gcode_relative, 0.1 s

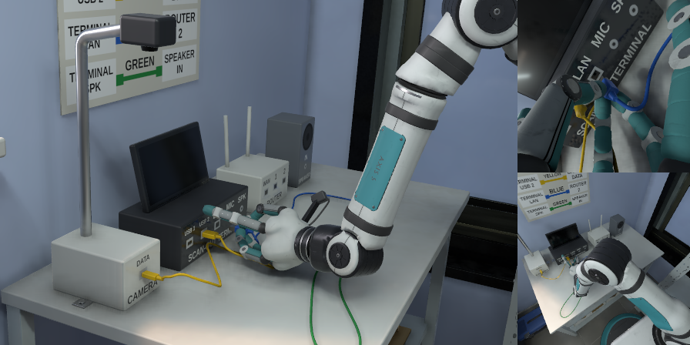R 690 148 899, 95 -27 -17, -8 33 -94, 4, tips 0 -9 145, 89 -29 145, 8 13 147, -4 4 143, -89 -29 145. Camera 128 1145 1376, 45 -84 -30, -87 -49 5

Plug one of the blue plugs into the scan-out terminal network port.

G91 G1 X4.0 Y0.5 Z0.5 A0.2 B0.5 C1.0 S0.0
